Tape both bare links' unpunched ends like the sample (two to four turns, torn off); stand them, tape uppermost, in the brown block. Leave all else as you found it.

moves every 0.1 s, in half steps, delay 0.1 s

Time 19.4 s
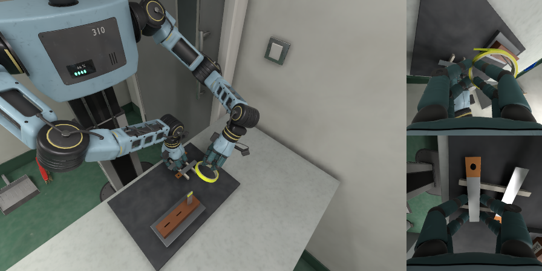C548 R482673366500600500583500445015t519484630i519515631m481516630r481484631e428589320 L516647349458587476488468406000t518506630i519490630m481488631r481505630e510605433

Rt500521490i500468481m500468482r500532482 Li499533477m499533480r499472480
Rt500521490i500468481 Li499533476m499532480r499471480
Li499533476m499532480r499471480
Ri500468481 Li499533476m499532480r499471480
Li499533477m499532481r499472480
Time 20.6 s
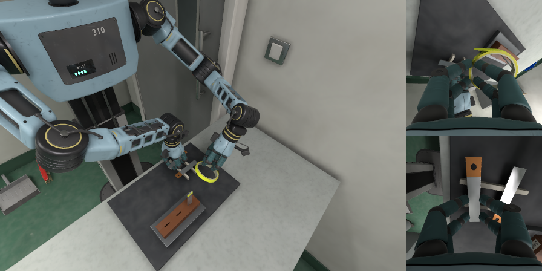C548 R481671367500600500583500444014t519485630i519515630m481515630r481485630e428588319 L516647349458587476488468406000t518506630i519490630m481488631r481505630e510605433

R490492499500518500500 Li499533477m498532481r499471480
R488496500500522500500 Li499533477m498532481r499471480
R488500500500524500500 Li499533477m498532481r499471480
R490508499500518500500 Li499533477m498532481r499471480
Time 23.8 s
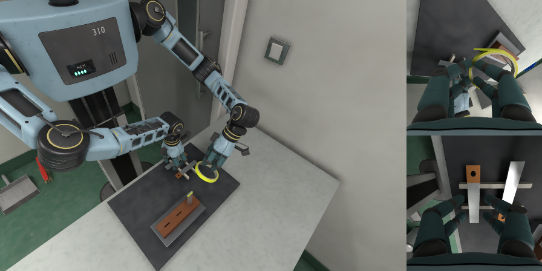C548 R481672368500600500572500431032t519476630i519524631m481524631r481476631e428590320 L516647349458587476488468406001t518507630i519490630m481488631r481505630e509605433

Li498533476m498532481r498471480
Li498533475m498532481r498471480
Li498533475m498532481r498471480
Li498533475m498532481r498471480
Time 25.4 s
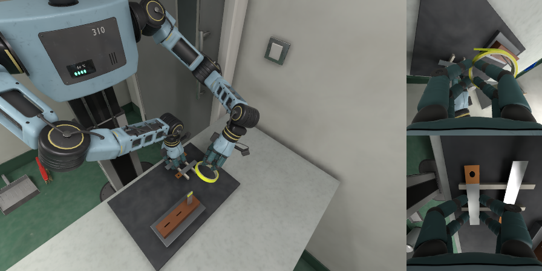C548 R481673368500600500572500431016t519483630i519515630m481516630r481484630e428590320 L516647349458587476488468406000t518507630i519490630m481488632r481505630e509605433

Rt500512495i500480491m500480491r500520491 Li498533476m498532481r498471480
Rt500518492i500472484m500472485r500529484 Li498533476m498532481r498471480
Rt500519491i500471483m500471484r500530483 Li498533476m498532481r498471480
Rt500518492 Li498533476m498532481r498471480
Li498533476m498532481r498471480
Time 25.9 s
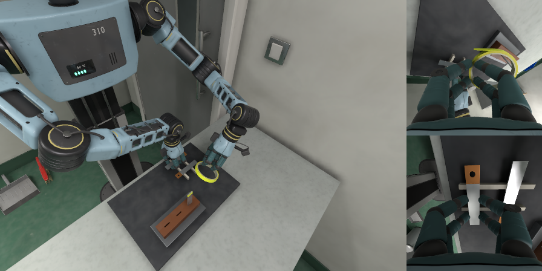C548 R481673368500600500572500431014t519484629i519514630m481515630r481485630e428590320 L516647349458587476488468406000t518507630i519490630m481488632r481505630e509605433

Rm500471484 Li498533476m498532481r498471480
Li498533476m498532481r498471480
Li498533476m498532481r498471480
R498496498 Li498533476m498532481r498471480
R498488498 Li498533476m498532481r498471480
R498476500 L496496501i498533476m498532481r498471480
R500458500502500498500e504476485 L496494501498500502500i498533476m498532481r498471480
R504442497503496495500 L494486499496498511500i498533476m498532481r498471480
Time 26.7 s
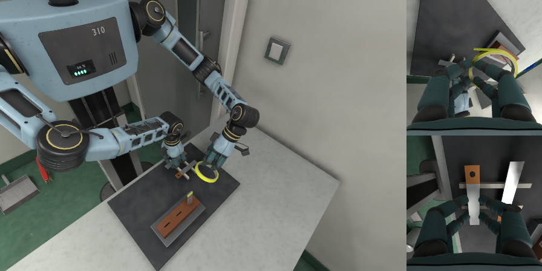C548 R481670368500600500572500431014t519484629i519514630m481515630r481485630e428588319 L515646349457587475488468406000t518507630i519490630m481488632r481505630e510605433

R515444490510486488500 L490462498488492530500i498533476m498532481r498471480
R526456484517476479500 L483434494481486551500i498533476m498532481r498471480
R535468479522470470500 L481416493477484564500i498533476m498532481r498471480
R539474478523468466500 L479408493478482570500i498533476m498532481r498471480
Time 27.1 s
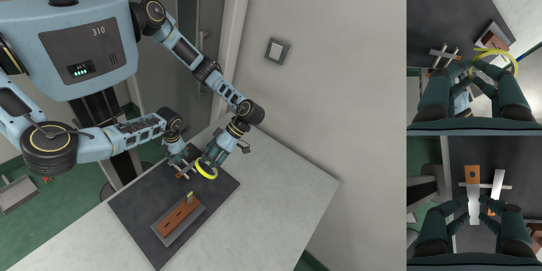C548 R486661366510599509580497440014t519484629i519514630m481515630r481485630e425584312 L513637348439571465503458409000t518507630i519490630m481488632r481505630e509605434

R541476476521470463500 L479406495480482572500i498533476m498532481r498471480
R543478473518470459500 L480406499483484575500i498533476m498532481r498471480
R544478471516472455500 L481408505485486577500i498533476m498532481r498471480
R546476469511476452500e461502467 L481410511492488580500i498533476m498532481r498471480
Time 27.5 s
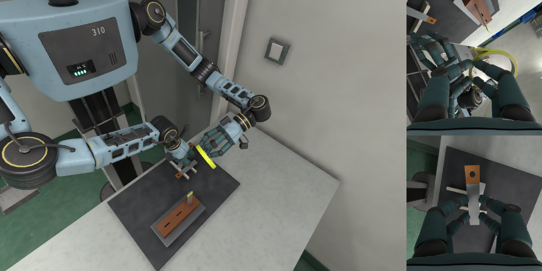C548 R494657362530592524587484454014t519484629i519514630m481515630r481485630e418585305 L510620348420536452532456416000t518507630i519490630m481488632r481505630e506608434

R549474464506478448500 L480412515496492581500i498533476m498532481r498471480e471528492
R551472462504482447500 L481416519502498583500i498533476m498532481r498471480
R549468462500484445500 L479420523506504584500i498533476m498532481r498471480
R549464460498484444500 L478424528510512583500i498533476m498532481r498471480
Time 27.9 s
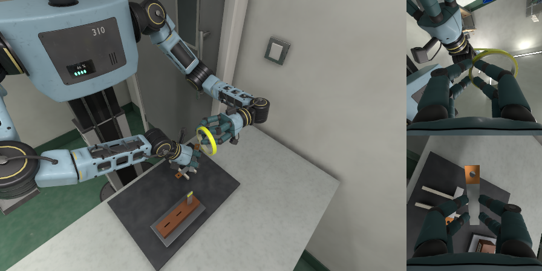C548 R504652356553579532583458464014t519484629i519514630m481515630r481485630e412586301 L507605350414495449551477417000t518507630i519490630m481488632r481505630e501613435

R545462463493484442500 L478428532514518583500i498533476m498532481r498471479
R543460461489486443500 L479434534518526582500i498533476m498532481r498471479
R540458460484486444500 L481440533520534580500i498533476m498532481r498471480
R537458460480486446500 L483444533522540580500i498533476m498532481r498471480
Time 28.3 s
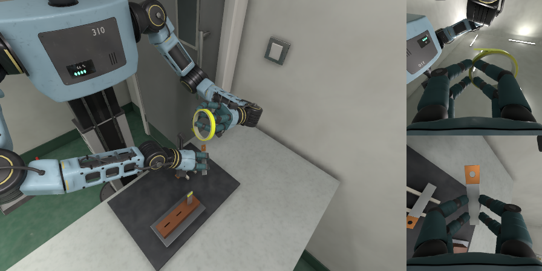C548 R513645349573559534567431475014t519484629i519514630m481515630r481485630e407588299 L504592356420459457543510410000t518507630i519490630m481488632r481505630e496617436

R534458458476486447500 L484448531522548578500i498533476m498532481r498471479
R530458459474486449500 L486452530521554576500t502481490i498533476m498532481r498471479
R526458458468486450500 L488458526521560574500i498533476m498532481r498471479
R522458458464488451500 L491462524521562572500i498533476m498532481r498471480
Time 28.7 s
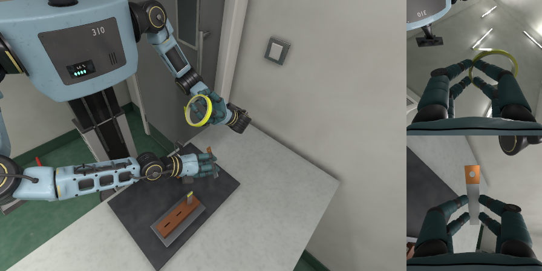C548 R519637342586539533544411492014t519484629i519514630m481515630r481485630e403591299 L502583362435430471505534406000t519507630i519490630m481488632r481505630e490620437

R520458461460490451500 L493466519521566570500i498533475m498532481r498471479
R517458463458490452500 L496470515518570568500i498533476m498532481r498471479e464516501
R513460466455492454500 L499472510516574566500i498533476m498532481r498471479e465516497
R507460467453494454500 L501476504514576565500i498533476m498532481r498471479
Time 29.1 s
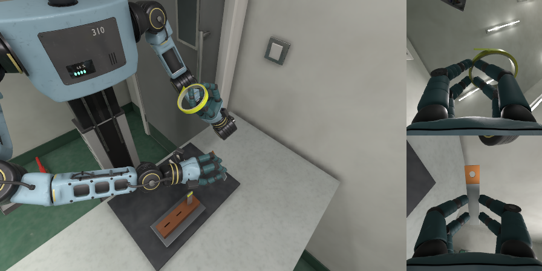C548 R523630335592522532516403518014t519484629i519514630m481515630r481485630e400597301 L503577365460410484452536420001t519507630i519490630m481488632r481505630e484623439

R503460467451498455500 L502478498511576563500i498533476m498532481r498471479
R501460465449500453500 L501482494509578561500i498533476m498532481r498471479
R497462464447502455500 L502484490507578560500i498533476m498532481r498471479
R493462465447504455500 L504488485505578560500i498533476m498532481r498471479
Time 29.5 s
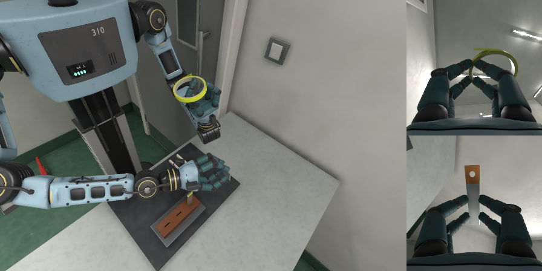C548 R524623328596505529490412547014t519484629i519514630m481515630r481485630e396603304 L504573364490401490412514454001t519507630i519490630m481488632r481505630e479625440

R489462465445508458500 L505488481501578561500i498533476m498532481r498471479
R487464466445510458500t500517493m500471483r500530482 L507490477499578561500i498533475m498532481r498471479
R485464466445514460500 L506490475497578559500i498533475m498532481r498471479
R483464466447514459500 L506492471497578559500i498533476m498532481r498471479
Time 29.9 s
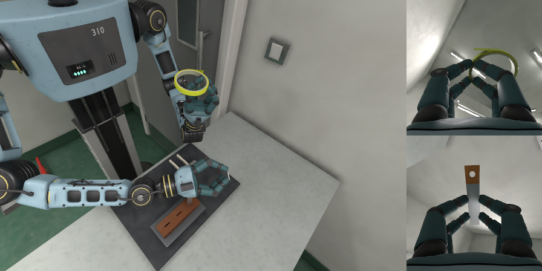C548 R522616322596490525474438574014t519484629i519514630m481515629r481485630e393610309 L507572360521403487402479500001t519507630i519490630m481488632r481505630e475626441

R481464468447516459500 L503494467495576559500i498533476m498532481r498471479
R477464469447518459500 L501496465495576559500i498533476m498532481r498471479
R475464469447520459500 L498498462493574560500i498533476m498532481r498471479
R473464470447522459500 L498500460493574560500i498533476m498532481r498471479
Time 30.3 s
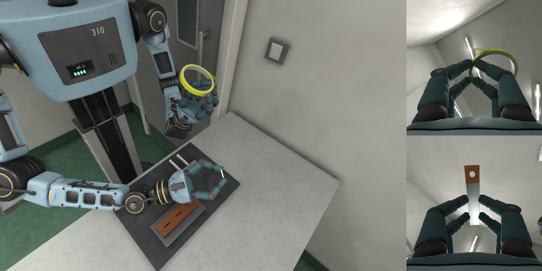C548 R518609316594474521472471592014t519484629i519514630m481515629r481485630e391615315 L508571353545415475426448543001t519507630i519490630m481488632r481505630e471627442

R469464470445524460500 L495502454493572562500i498533476m498532481r498471479
R467466471445526460500 L495506452493570562500i498533476m498532481r498471479
R465466471445528460500 L490508449493568562500i498533476m498532481r498471479e465504497
R461464471445528460500 L488510447491568562500i498533476m498532481r498471479e465504493
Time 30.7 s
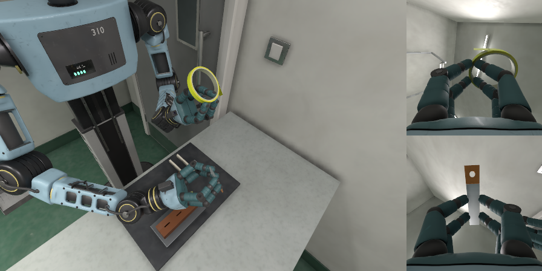C548 R513603310589458519484509598014t519484629i519514630m481515629r481485630e390619321 L508573344560433456474432568001t519507630i519490630m481488632r481505630e466628442

R459464470445530458500 L486512447491568560500i498533476m498532481r498471479e464504491
R455464470443532458500 L482512446489566560500i498533476m498532481r498471479e466504487
R455464472443534456500 L478512449485566561500i498533476m498532481r498471479e465502485
R454466475443534456500 L473508452481566561500i498533476m498532481r498471479
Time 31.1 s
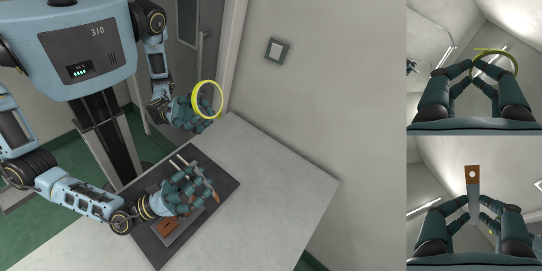C548 R505597305580444520508543590014t519484629i519514630m481515629r481485630e391620325 L505575334559451435529438573000t519507630i519490630m481488632r481505630e460628440

R452466477445534458500 L469506458477564562500i498533476m498532481r498471479
R450466477447534457500 L464504461473560563500i498533476m498532481r498471479
R450468479449534459500 L462504463471558565500i498533476m498532481r498471479
R453470481453534458500 L458506466472554569500i498533476m498531481r498471479
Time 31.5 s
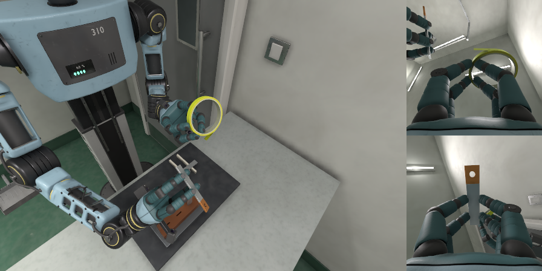C548 R496591300569432525539564567014t519484629i519514630m481515630r481485630e393620326 L499577326549461422573469561000t519507630i519490630m481488632r481505630e455628437

R455470484456534460500 L457508468474552573500i498533476m498531481r498471479
R456472486456532462500 L457510470477550574500i498533476m498532481r498471479
R458472488458532462500 L453512473479546578500i498533476m498532481r498471479
R458472488460530463500 L454512475481542578500i498533476m498531481r498471479
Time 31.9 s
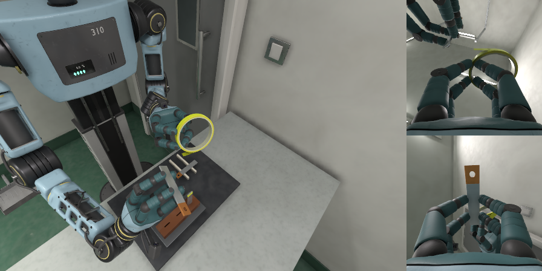C548 R489586298558425532565566538014t519484629i519514630m481515629r481485630e395619325 L492578320540468414592515537000t519507630i519490630m481488632r481505630e457628435

R464476491467526467500 L456510478484536569500i498533476m498531481r498471479
R469480495474520474500 L463506483488528558500i498533476m498531481r498471479
R480486499481514481500 L472504490492520542500i498533476m498531481r498471479
R486490500488510488500 L483502494494512527500i498533476m498531481r498471479
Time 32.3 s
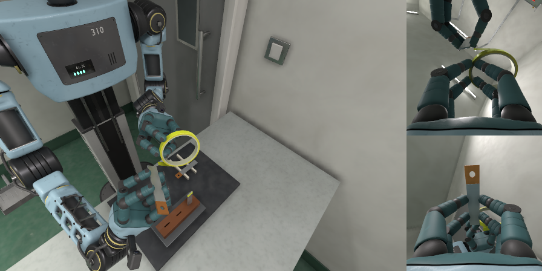C548 R483583296550422538579559517014t519484629i519514630m481515629r481485630e396618324 L485580316534475410584551518001t519507630i519490630m481488632r481505630e456628434

L492500499496508515500i498533476m498531481r498471479
Li498533476m498531481r498471479
R499498504500500498500 Li498533476m498531481r498471479
Li498533476m498531481r498471479
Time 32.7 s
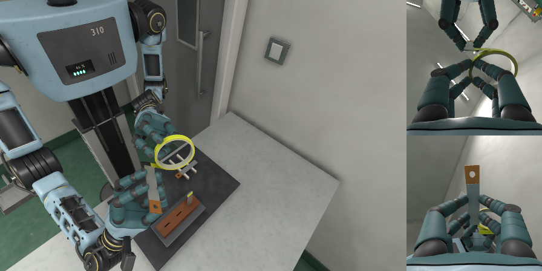C548 R482583296548421538581557514014t519484629i519514630m481515629r481485630e397618324 L484580315533475409581557514001t519507630i519490630m481488632r481505630e456628433

Li498533476m498531481r498471479
Li498533476m498531481r498471479
Li498533476m498531481r498471479
L499498504i498533476m498531481r498471479
R501498506 Li498533476m498531481r498471479
Rt500516494i500471483m500470483 L501500506i498533476m498531481r498471479
L501500504i498533476m498531481r498471479
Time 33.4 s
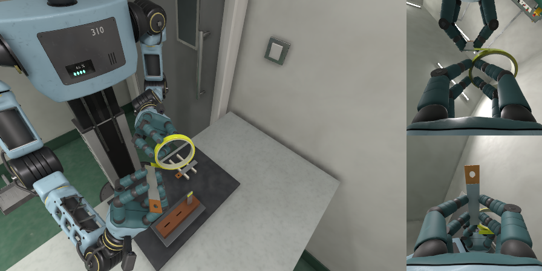C548 R482582296548421538581556514014t519484629i519514630m481515630r481485630e397618324 L484580316533475409581557514001t519507630i519490630m481488632r481505630e456628434

Li498533476m498531481r498471479
Li498533476m498531481r498471479
L498498502i498533476m498531481r498471479
L500498502i498533476m498531481r498471479
L502498498498502498500i498533476m498531481r498471479
L505498493495504497500i498533476m498531481r498471479
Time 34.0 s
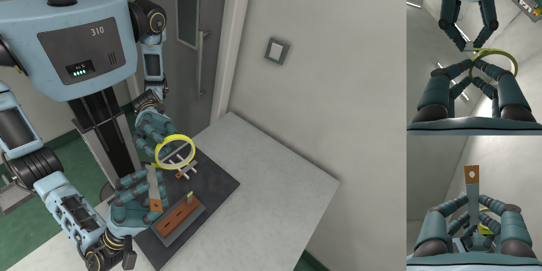C548 R482582296548421538581556514014t519484630i519514629m481515630r481485630e397618324 L484580315532475409581557513001t519507630i519490630m481488632r481505630e456628434

L508498487493506497500i498533476m498531481r498471479
L510496484493506497500i498533476m498531481r498471479
L510494482i498533476m498531481r498471479
L506492485498502498500i498533476m498531481r498471479
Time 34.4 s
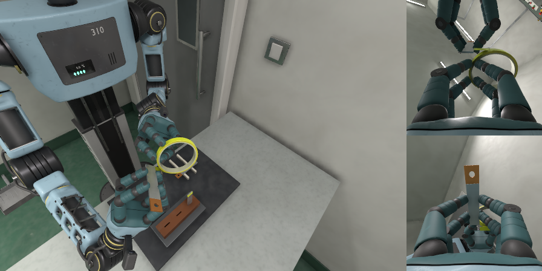C548 R482582296548421538581556514014t519484630i519514629m481515630r481485630e397618324 L486580312529471409583556509001t519507630i519490630m481488632r481505630e459628431

L501490490i498533476m498531481r498471479
L495488497i498533476m498531481r498471479
L492486501i498533476m498531481r498471479
L493484505i498533476m498531481r498471479
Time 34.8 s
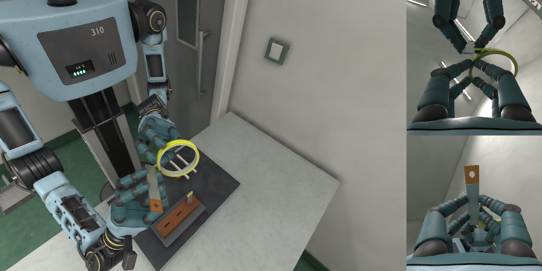C548 R482582296548421538581556514014t519484630i519514629m481515630r481485630e397618324 L486578311529471409583555509001t519507630i519490630m481488632r481505630e460628429

L495486505i498533476m498531481r498471479
L497488505i498533476m498531481r498471479
Li498533476m498531481r498471479
Li498533476m498531481r498471479
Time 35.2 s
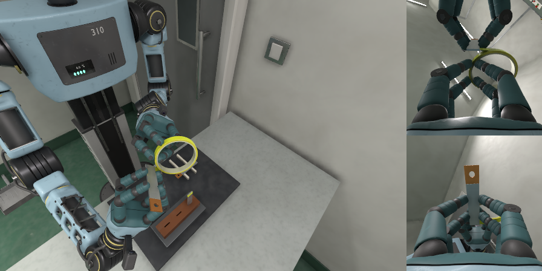C548 R482582296548421538581556514014t519484630i519514629m481515630r481485630e397618324 L485576311529471409583555509001t519507630i519490630m481488632r481505630e461628429

Li498533476m498531481r498471479
Li498533476m498531481r498471479
Li498533476m498531481r498471479
R498504502496500503500 L499498504499500496500i498533476m498531481r498471479
R498512502491500505500 L497496505502500488500i498533476m498531481r498471479
R501524504482502513500 L486492502506500471500i498533476m498531481r498471479
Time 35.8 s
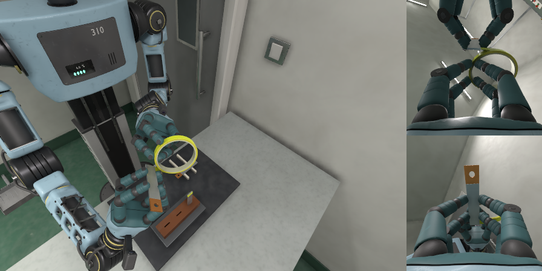C548 R482583296549422539581557514014t519484630i519514629m481515630r481485630e396618323 L485576311528471409583554509001t519507630i519490630m481488632r481505630e462628429

R507536505473504520500 L470488500513502454500i498533476m498531481r498471479
R513542504470506527500 L449494496519502439500i498533476m498531481r498471479
R519542503471506533500 L428510493522504430500i498533476m498531481r498471479
R520536501477508534500 L419534488523504424500i498533476m498531481r498471479e579478498
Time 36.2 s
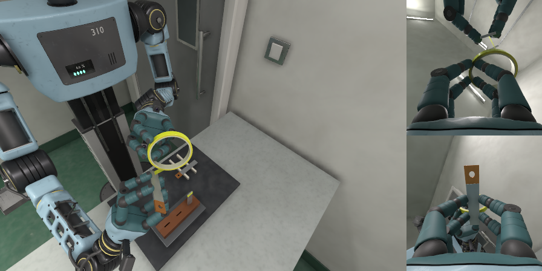C548 R484590297558435549573568502014t519484630i519514629m481515630r481485630e393617319 L479575310520472406595528511001t519507630i519490630m481488632r481505630e474626430

R522528499484510531500 L417556486521504422500i498533476m498531481r498471479e561482499
R522518497492510527500 L431574482520500420500i498533476m498531481r498471479e544486499
R520510497500510524500 L446586480518498420500i498533476m498531481r498471479e532488497
R518504495505508521500 L466592479518494418500i498533476m498531481r498471479e531486493
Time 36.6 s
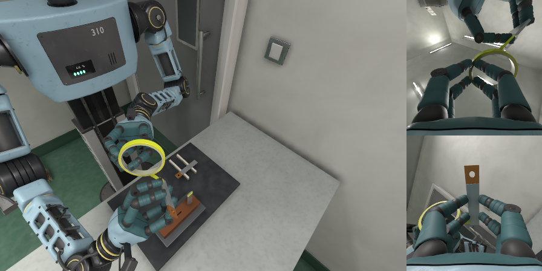C548 R488595296571451550560580493014t519484630i519514629m481515629r481485630e389616317 L465585307507478403597480512001t519507630i519490630m481488632r481505630e482623430

R515500494509508517500 L485596478518492418500i498533476m498531481r498471479e535484493
R511496494510506515500 L503594481518492416500i498533476m498531481r498471479
R507492493510506513500 L518592485518492416500i498533476m498531481r498471479
R503488495510504511500 L531588489518492414500i498533476m498531481r498471479
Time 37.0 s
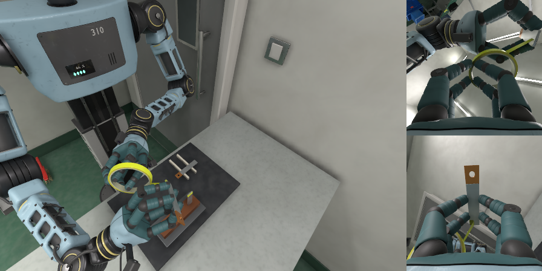C548 R491595295578457545550586494014t519484630i519514629m481515629r481485630e386617316 L463602303503486401575435511001t519507630i519490630m481488632r481505630e488621429

R499488496507502509500 L544582494516490415500i498533476m498531481r498471479
R493490497507500507500 L556574496513490413500i498533476m498531481r498471479
R490490498505498505500 L566564498511490413500i498533476m498531481r498471479
R488492498501498506500 L575552499509490414500i498533476m498531481r498471479
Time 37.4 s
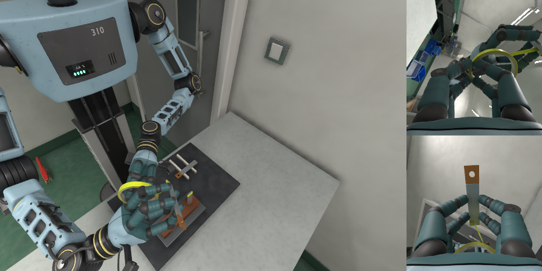C548 R491594293581459542546589498014t519484630i519514629m481515630r481485630e384617316 L471616301503493400531405508001t519507630i519490630m481488632r481505630e494617429

R486494500499496504500 L581540500507488412500i498533476m498531481r498471479e540472498
R484496500497496505500 L587524501505488412500i498533476m498531481r498471479e540470496
R484500500495496505500 L589510503503488413500i498533476m498531481r498471479e540468498
R484502498493498505500 L589496503501488413500t501481489i498533476m498531481r498471479e536468499
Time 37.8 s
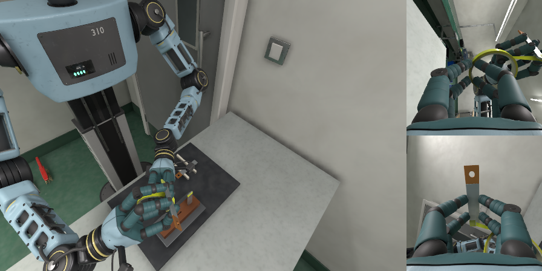C548 R489593293581462544543590498014t519484630i519514629m481515630r481485630e382616314 L485623301507494400478402504001t519507630i519490630m481488632r481505630e501612429

R484506498491500505500 L587484503499488411500i498533476m498531481r498471479e536466497
R486508498488502504500 L583470502497488411500i498533476m498531481r498471479
R488512498486502504500 L577458501497488411500i498533476m498531481r498471479
R490514498484504504500 L569446502495488410500i498533476m498531481r498471479
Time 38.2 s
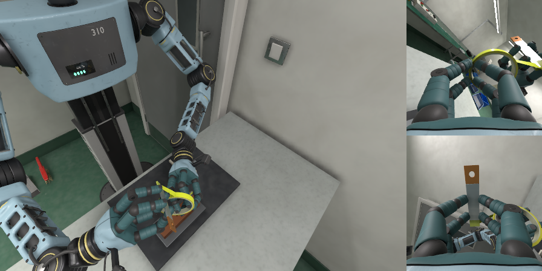C548 R486595292583467546540591493014t519484630i519514629m481515630r481485630e379615313 L501620301510489401431428501000t518507630i519490630m481488632r481505630e507606429

R491516497484506504500 L559436501493488410500i498533476m498531481r498471479
R493518495484508504500 L547428503491488410500i498533476m498531481r498471479
R495518493485510506500 L533420505489486411500i498533476m498531481r498471479
R499518492483512507500 L519418507487486411500i498533476m498531481r498471479
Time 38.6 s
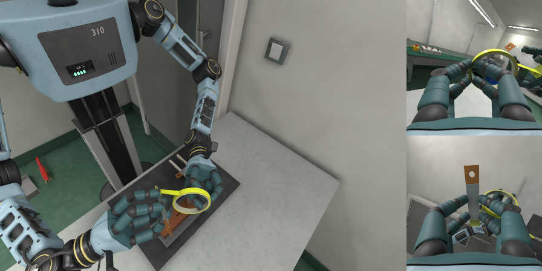C548 R485598291585474545537591483014t519484630i519514629m481515630r481485630e376615312 L511609301508480402403475497000t518507630i519490630m481488632r481505630e512601429

R503518493482514505500 L503418508484486409500i498533476m498531481r498471479e520472499
R509518491484516504500 L489420510484486409500i498533476m498531481r498471479
R513516490484520504500 L477424511482486410500i498533476m498531481r498471479
R516514487486522504500 L464432514482488410500i498533476m498531481r498471479
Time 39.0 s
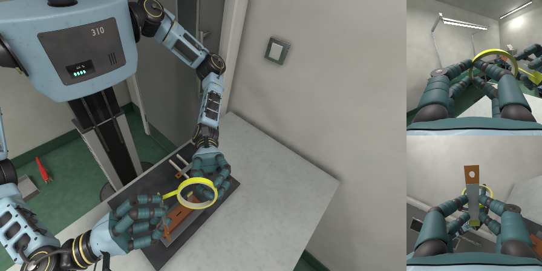C548 R487602289590481540532590471014t519484630i519514629m481515630r481485630e375615312 L511594302502469405405528488000t518507630i519490630m481488632r481505630e515597430

R518512487488524504500 L452440517480488408500i498533476m498531481r498471479
R523510489490526503500 L442452517478488408500i498533476m498531481r498471479
R525508488494528501500 L434466516478488408500i498533476m498531481r498471479
R525504488498530500500 L429484515478490408500i498533476m498531481r498471479
